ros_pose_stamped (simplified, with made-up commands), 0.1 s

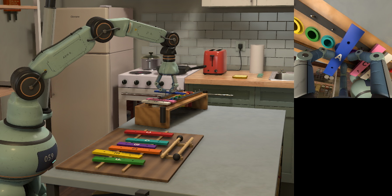R 437 460 128, 0 0 -100, -19 -98 0, 30, tips 0 -30 133, 16 11 130, -16 11 131. Base. Camera 995 -1483 483, -32 93 -19, 95 32 -1
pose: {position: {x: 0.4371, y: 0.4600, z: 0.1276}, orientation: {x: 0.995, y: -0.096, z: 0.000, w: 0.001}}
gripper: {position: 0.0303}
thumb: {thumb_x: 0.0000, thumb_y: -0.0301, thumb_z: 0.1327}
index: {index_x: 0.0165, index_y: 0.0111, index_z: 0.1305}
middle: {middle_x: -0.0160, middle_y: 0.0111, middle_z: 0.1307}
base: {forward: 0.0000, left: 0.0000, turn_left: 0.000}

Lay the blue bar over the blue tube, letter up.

pose: {position: {x: 0.4376, y: 0.4590, z: 0.1291}, orientation: {x: 0.995, y: -0.096, z: 0.001, w: -0.019}}
gripper: {position: 0.0155}
thumb: {thumb_x: 0.0000, thumb_y: -0.0260, thumb_z: 0.1306}
index: {index_x: 0.0152, index_y: 0.0087, index_z: 0.1294}
middle: {middle_x: -0.0149, middle_y: 0.0086, middle_z: 0.1297}
base: {forward: 0.0000, left: 0.0001, turn_left: 0.000}
